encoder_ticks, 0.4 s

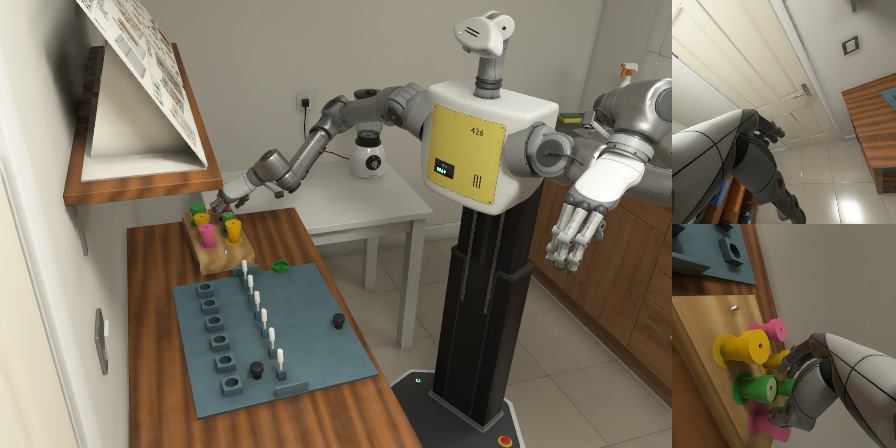R joints -24 69 -7 115 3 -60 41, 413 -665 991, -7 -59 -80, 99 -14 2, 52, tips 13 16 134, 26 85 136, 7 85 135, -11 44 70. L joints 29 93 12 117 91 -93 36, 510 482 1426, 0 0 -100, -100 0 0, 104, tips 9 10 133, 25 -112 135, 7 -113 135, -11 -113 131. Torso joints 880. Base. Camera 1328 794 1901, -60 -63 -49, -73 68 2
1770,2831,1964,3357,2086,1370,2511,52,13,16,134,26,85,136,7,85,135,-11,44,70,2381,3104,2184,3383,3084,989,2454,104,9,10,133,25,-112,135,7,-113,135,-11,-113,131,880,0,0,2048

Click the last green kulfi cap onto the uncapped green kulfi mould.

1838,2806,1872,3488,2028,1155,2537,52,13,17,134,26,85,136,7,85,135,-11,44,71,2385,3105,2181,3381,3085,989,2454,104,9,10,133,25,-112,135,7,-113,135,-11,-113,131,879,0,0,2048
